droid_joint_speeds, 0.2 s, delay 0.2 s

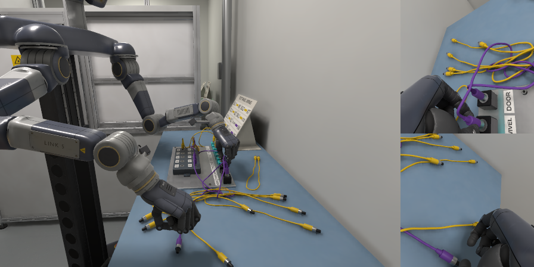R joints 71 66 -97 78 70 -42 -4, 546 -362 50, 0 0 -100, 97 24 0, 10, tips 17 29 106, 17 65 108, 7 44 74, -10 40 66, -21 39 59. L joints -14 36 2 69 16 -70 -32, 601 28 67, 5 2 -100, -75 66 -3, 1, tips 16 -35 123, 16 -57 125, 7 -45 63, -10 -43 56, -22 -41 51. Torso joints 670. Base. Camera 715 -768 405, -25 93 -26, 97 26 -1

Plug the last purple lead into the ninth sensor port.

[0.00, 0.00, 0.00, 0.00, 0.00, 0.00, 0.00, 0.89, 0.000, 0.000, 0.000, 0.000, 0.000, 0.000, 0.000, 0.000, 0.000, 0.000, 0.000, 0.000, 0.000, 0.000, 0.000, -0.01, -0.01, 0.00, 0.01, 0.00, 0.02, 0.01, 1.00, -0.007, 0.003, -0.001, 0.000, 0.000, 0.000, 0.000, 0.000, 0.000, 0.000, 0.000, 0.000, 0.000, 0.000, 0.000, 0.000, 0.000, 0.000, 0.00]
